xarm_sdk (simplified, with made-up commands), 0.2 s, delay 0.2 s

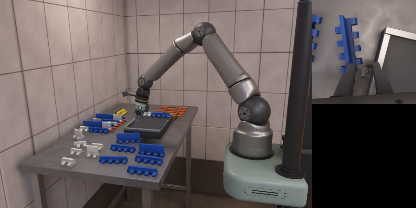R 577 -196 82, 23 6 -97, 29 -96 1, 28. Base. Camera 149 1017 507, 25 -94 -24, -97 -25 -2
arm.set_servo_cartesian([577.4, -195.9, 81.5, 179.7, -14.0, 16.7])
arm.set_gripper_position(218)
base.move(0.0, 0.0, 0.0)

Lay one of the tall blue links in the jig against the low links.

arm.set_servo_cartesian([596.1, -157.0, 72.2, 179.8, -15.0, 18.8])
base.move(0.0, 0.1, 0.0)
